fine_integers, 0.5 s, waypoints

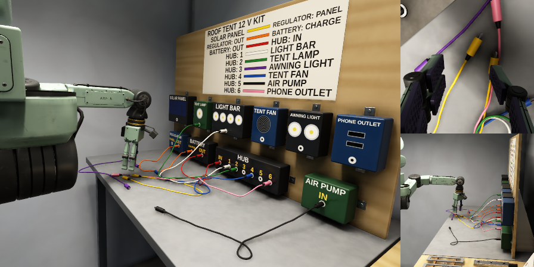R 542 440 73, -10 7 -99, 61 79 0, 54. Base. Camera 225 -441 350, 58 80 -16, 81 -58 5
54231,43979,7264,-9719,-28639,-544,5363,0,0,0

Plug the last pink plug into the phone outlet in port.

52269,50532,6864,-7445,-29268,-448,5363,4,25,1
